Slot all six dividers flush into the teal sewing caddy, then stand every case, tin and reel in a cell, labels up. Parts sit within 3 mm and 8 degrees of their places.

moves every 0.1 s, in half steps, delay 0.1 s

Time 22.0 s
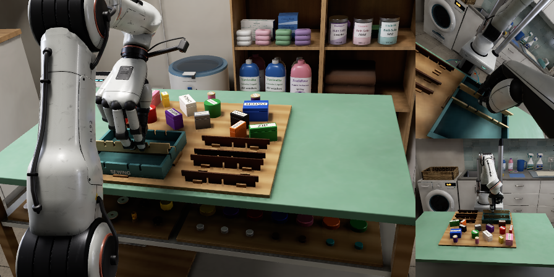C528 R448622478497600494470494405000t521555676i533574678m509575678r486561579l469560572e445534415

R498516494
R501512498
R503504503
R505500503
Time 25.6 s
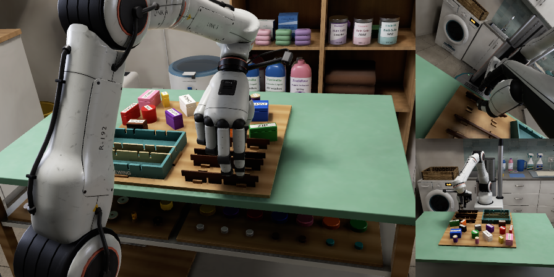C528 R505624448496599491474490404023t521544676i534588678m509588678r486557594l469555585e462529403

hold
hold
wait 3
R498516501500498500500t500504500i500494500m500495500
R498532501
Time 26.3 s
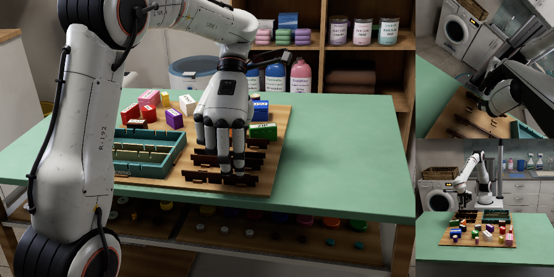C528 R505625448496599490474490404021t521545676i534587678m509587678r486557594l469555585e462530403

R498532499t500504500i500494499m500495500
R499520498t500503500i500494499m500495500
R499508498t500503500i500495500m500495500
Rt500503500m500495500
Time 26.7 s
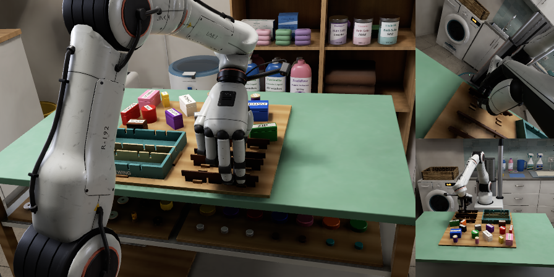C528 R505631448496599490475489404008t521550676i534579678m509580678r486557594l469555585e463531405

Rt500504500i500496500m500495500
Rt500504500i500495500m500495500
Rt500504500
R499494498t500503499i499498499m499499499l501500499
